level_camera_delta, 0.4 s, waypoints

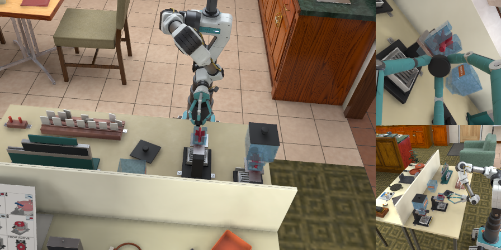R 126 1193 1191, -10 17 -98, -91 -41 2, 28, tips 0 -19 199, 19 11 199, -18 11 199. Camera 1357, 4 71 70, 100 -6 0

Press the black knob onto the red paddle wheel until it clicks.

R512494494490491510485t500522493i467480485m532482485
